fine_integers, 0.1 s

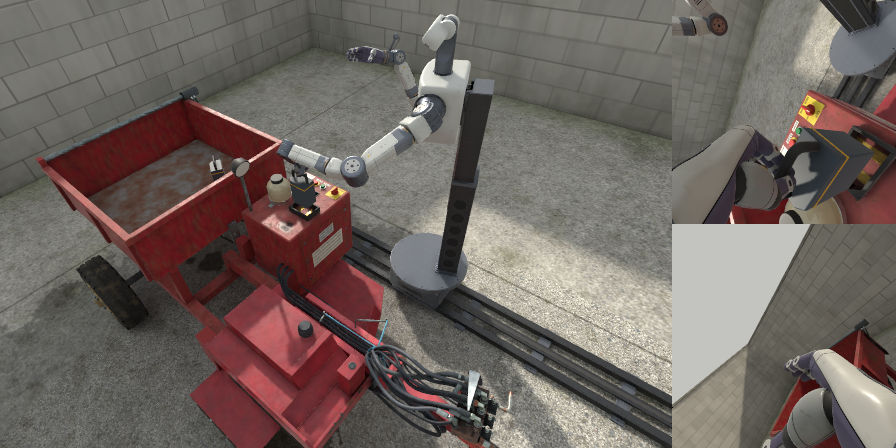R 475 -229 1346, 30 95 9, 93 -31 19, 96, tips 15 -12 123, 21 106 124, 4 106 125, -13 107 122, -28 104 102. L 626 288 990, 43 -9 -90, 52 83 17, 0, tips 17 -44 123, 20 -55 125, 5 -56 125, -12 -57 121, -27 -52 110. Base. Camera -93 1619 2092, 28 -67 -69, -94 -32 -6
47496,-22892,134596,-12875,-11523,-16194,9600,1493,-1202,12307,2112,10563,12425,394,10632,12533,-1255,10667,12163,-2815,10435,10223,62605,28808,98996,7904,25682,570,0,1707,-4371,12301,2009,-5474,12547,478,-5623,12518,-1222,-5744,12101,-2708,-5233,10962,0,0,0

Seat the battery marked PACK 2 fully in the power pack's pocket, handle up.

47244,-22994,134680,-12854,-11526,-16214,9600,1492,-1200,12307,2112,10562,12425,393,10631,12533,-1256,10666,12164,-2815,10434,10224,62324,28884,99527,7899,25676,545,0,1953,-7321,10610,1957,-3400,11612,487,-4727,12024,-1225,-5425,11966,-2711,-5228,10962,14,-10,1
